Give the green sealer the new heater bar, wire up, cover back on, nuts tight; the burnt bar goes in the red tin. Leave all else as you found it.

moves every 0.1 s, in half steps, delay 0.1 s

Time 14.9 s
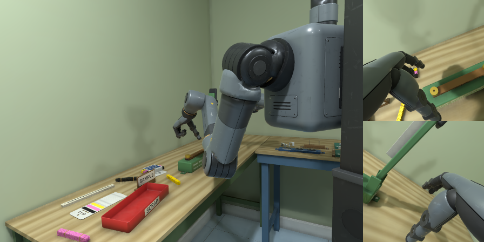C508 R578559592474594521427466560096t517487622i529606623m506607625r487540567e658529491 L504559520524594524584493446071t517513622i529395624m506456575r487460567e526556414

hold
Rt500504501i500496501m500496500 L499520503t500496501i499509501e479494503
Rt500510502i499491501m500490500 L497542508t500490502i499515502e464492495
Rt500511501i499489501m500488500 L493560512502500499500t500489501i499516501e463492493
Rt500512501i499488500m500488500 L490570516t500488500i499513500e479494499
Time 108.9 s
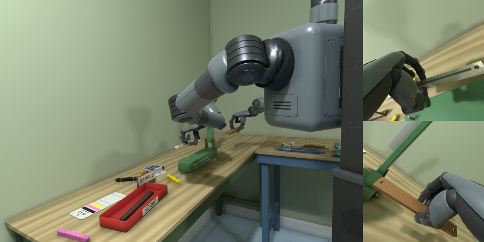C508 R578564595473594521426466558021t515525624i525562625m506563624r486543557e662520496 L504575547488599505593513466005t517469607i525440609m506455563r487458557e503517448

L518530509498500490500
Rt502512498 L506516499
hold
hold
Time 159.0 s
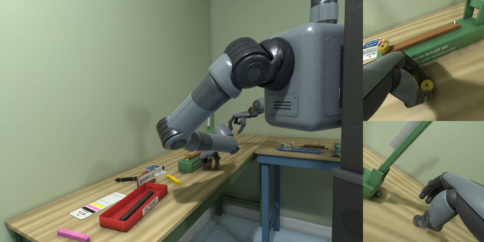C508 R578565595473594521426466558038t517520623i526574624m506574624r487540567e663516497 L531598524524594525585493448009t516472623i525436625m506456571r487460563e493534422

L501500497m500500497r500500497
L501486497t503487497i499513496m500500497e500490513
L502470499t503489498i499511497m500500497r500499497e496484515
L499454507t503493499i499507499m500500497e495482518
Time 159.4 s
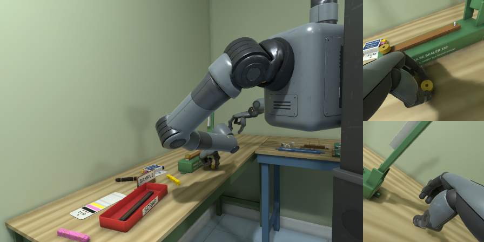C508 R578565595473594521426466558038t517520623i526574624m506574624r487540567e663516497 L531596524524594525585492448009t515471623i525437625m506456567r487460559e492533422

L495442518t503495499i500506498m500499498r500499499e496480524
L491424533r500499500e498472534
L486418544501502502500m500500501r500499501e502466541
L481438567t501493499e515468555
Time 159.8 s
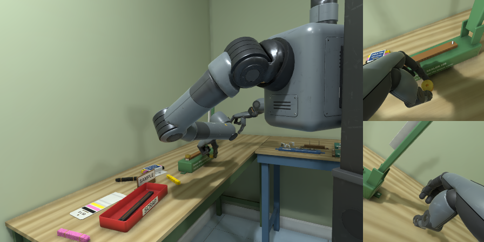C508 R578565595473594521426466558038t517520623i526574624m506574624r487540567e663516497 L529582529524594525585492448010t517473624i525436625m506455564r487458558e490529426

L475468587e532474567
L474492599e548480573
L474502599t502491498i500508498e557482573
L478504579t502490498i499509498m500499499r500499499e557484564
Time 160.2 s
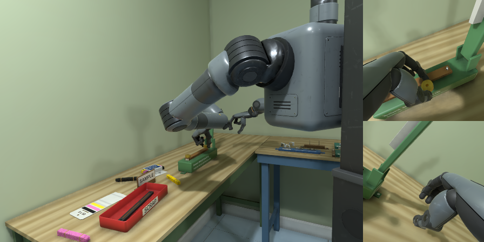C508 R578566595473594521426466558038t517520623i526574624m506574624r487540567e663515497 L524576549524594525584493447010t516472624i525436625m506456565r487458558e494523437

L485502556t502489497i499510497
R501498493 L491502528t502488497i499512497m500499498
Lt502487496i499513495r500500499
Lt502489497i499511496
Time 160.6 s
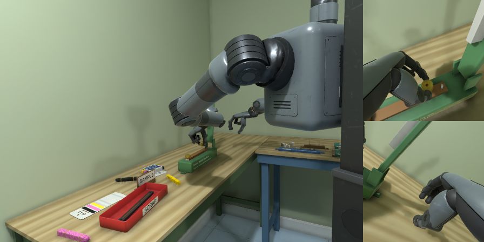C508 R578566595473594521426466558038t517520623i526574624m506574624r487540567e663515497 L520577560524594525584493447009t516471624i525436625m506455564r486457557e502520446

Lt502494499i499507498
Lt503495499i500505499m500500501
Lm500501501r500500501
Lm500501502r500501501
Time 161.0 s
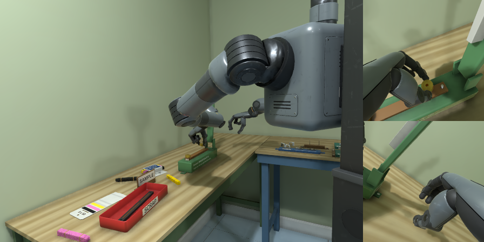C508 R578566595473594521426466558038t517520623i526574624m506574624r487540567e663515497 L520577560523594525585493447010t516472624i525436625m506455564r486457557e502520445

Li499507498
hold
hold
L513504509
L523508520
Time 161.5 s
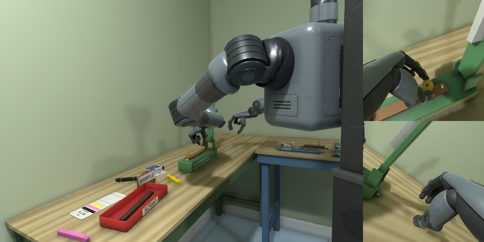C508 R578566595473594521426466558038t517520623i526574624m506574624r487540567e663515497 L520577559523594525585493447010t517472624i525436625m506456565r487458558e502520445

L526506521t501493498r500500501
L520504515t501494499
L513504509500500500500
L509502505
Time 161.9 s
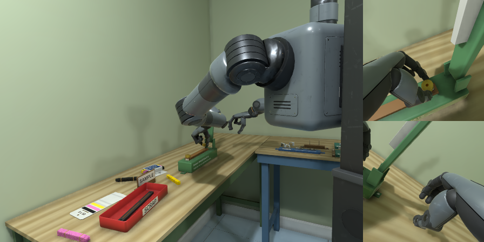C508 R578566595473594521426466558038t517520623i526574624m506574624r487540567e663515497 L525578564523594525585493447010t517472623i525436625m506456565r487458558e508520450

L504500500
hold
hold
L502502495
L500508496
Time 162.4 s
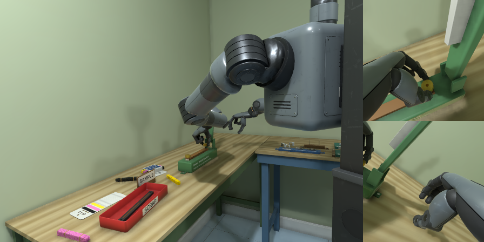C508 R578566595473594521426466558038t517520623i526574624m506574624r487540567e663515497 L526578566523594525585493447010t517472624i525436625m506456565r487458559e510520451

L500510496
L500512496
L502512495
hold
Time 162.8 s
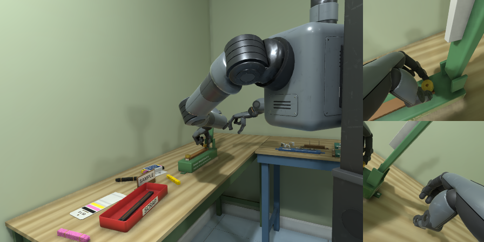C508 R578566595473594521426466558038t517520623i526574624m506574624r487540567e663515497 L525580566523594525585493447010t517472624i525436625m506456565r487458559e511520451

Lt501493498
Lt501491498i499509498m500500499r500499499
L502504495t501490497i499511497r500499498
Lt501489497i499512496m500499498
L502500495t501488497i499513496
hold
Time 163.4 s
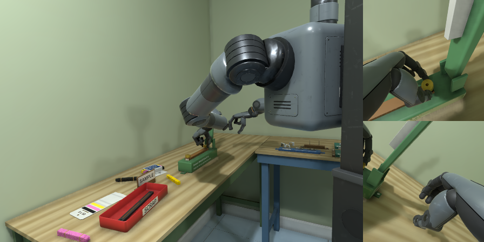C508 R578566595473594521426466558038t517520623i526574624m506574624r487540567e663515497 L526581566523594525585493447009t517471623i525436625m506455564r486457557e511521451

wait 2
Lt501491498i499511497
Lt501497499i500504499
L502504495t500501500i500499500
Lt500501500i500499500
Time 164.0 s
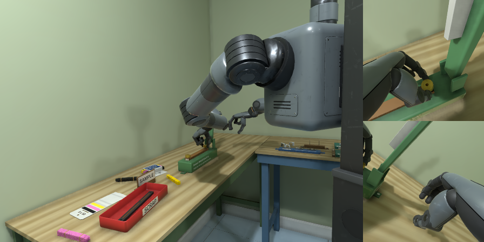C508 R578566595473594521426466558038t517520623i526574624m506574624r487540567e663515497 L526581566523594525585493447010t516471623i525435625m506455563r486457557e511521451

Lt500502500i500498500
Lt500503500i500498500
Lt500505500i500496500m500500501r500500501
Lm500501505r500501505
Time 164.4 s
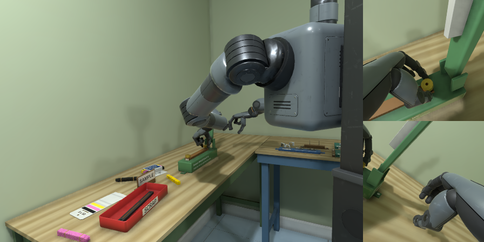C508 R578566595473594521426466558038t517520623i526574624m506574624r487540567e663515497 L526581566523594525585493447014t516474623i525432625m506455563r486457557e511521451

Lm500502507
Lm500501508r500501505
L501500497m500500506r500501505
L504500518m500500504
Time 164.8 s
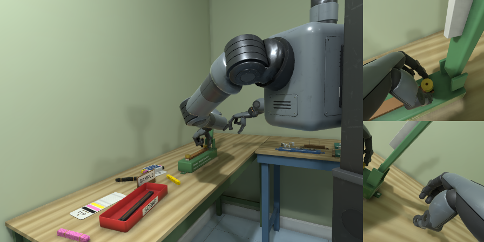C508 R578566595473594521426466558038t517520623i526574624m506574624r487540567e663515497 L526581566523594525585493447018t516477623i526429625m506457571r487458562e511521451

L506500537498500501500r500501503
L495498518m500500501r500501502
L476500483t501499500
L461502461
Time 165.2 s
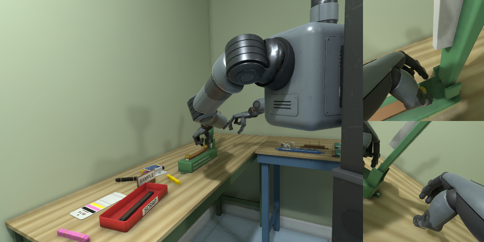C508 R578566595472594521426466558038t517520623i526574624m506574624r487540567e663515497 L526581572523594524585493447019t516478623i526429625m506457574r487460566e518519455

L458502454
R496496491 L486496447500498500500t497493499
L528492447t498492499e477510480
L550496474t499498500e509500505
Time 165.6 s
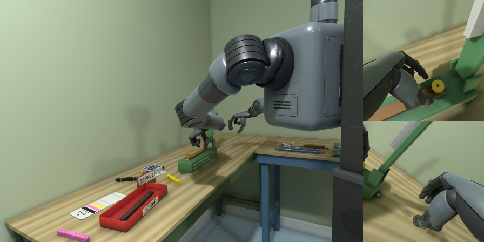C508 R578565594473594521426466558038t517520623i526574624m506574624r487540567e663515497 L522581562523594525585493448019t517478623i526429625m506456574r487460567e508522448

R507500497 L549502510
L545504530t501501500
R505502496 L546504536
R506502495 L519508544499504498500i499508499
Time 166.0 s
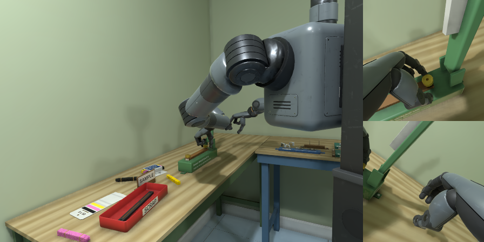C508 R577565595473594521426466558038t517520623i526574624m506574624r487540567e662515498 L529580564523594525585493449022t516477623i526422626m506456574r487460567e511521450

L477504544i499510498
L443500505i500503499
R497498493 L428500455i500499500
R491498491 L455498428502498499500
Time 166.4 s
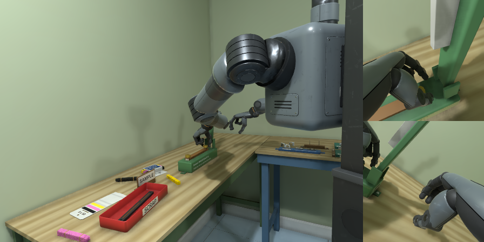C508 R580566595472594521426466558038t517520623i526574624m506574624r487540567e663515497 L526581572523594524584492447017t517478623i525432624m506456574r487460567e518519455

R491496491 L501494427t497494499
R495498494 L553496472t499495500
R505500496 L577504532t500499500
R512504497 L551506565498502501500
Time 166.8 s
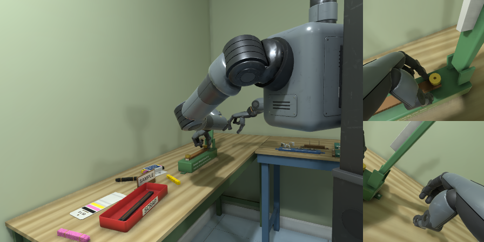C508 R577565594473594521426466558038t517520623i526574624m506574624r487540567e662516498 L526581561523594525585493448019t517478623i526428625m506456574r487460567e507524447

R510504498 L502508561i500505500
R507500497 L450504517
L429498463
R495494489 L449496429
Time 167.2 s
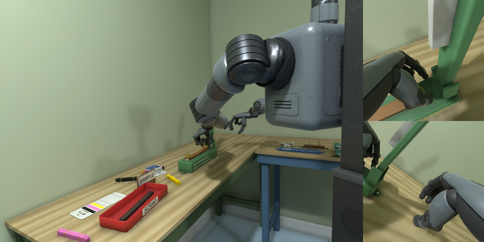C508 R579566595472594520426466558038t517520623i526574624m506574624r487540567e663516497 L525582571524594524584492447020t519479624i526430625m506456574r487460567e520520455

L493492424501498502500
R495498494 L546494462t498494500
L575502522t499498500
R508504498 L558506561
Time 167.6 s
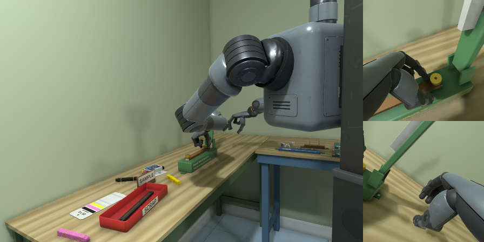C508 R577565594473594521426466558038t517520623i526574624m506574624r487540567e663516497 L526581561523594525585493448019t517478624i526429625m506456574r487460567e508525446

L513508565e595454565
R509500496 L460504528e544472532
L432496473502500499500
R495496489 L441500431
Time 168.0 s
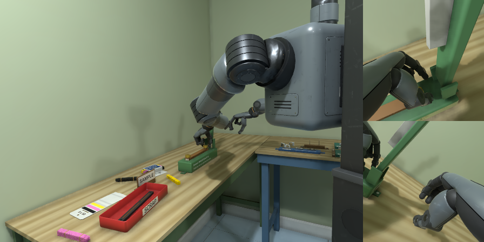C508 R579566595472594520426466558038t517520623i526574624m506574624r487540567e663515497 L527582572523594524585493447018t516477624i526430625m506456574r487460567e520520456

L482494424
R494498492 L533492453t498494499
L572500512t500498500
R508502498 L566508555e594466568
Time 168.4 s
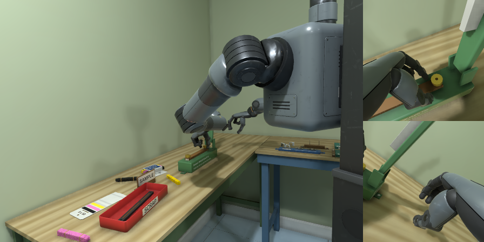C508 R577565594473594521426466558038t517520623i526574624m506574624r487540567e663516497 L524581560524594525585493447018t516478624i526430625m506456574r487460567e508526446

L522506565t501500500e594452568
R509500496 L469502537i499506499e559470541
L434498483e486504493
R495496489 L433498439i500500499
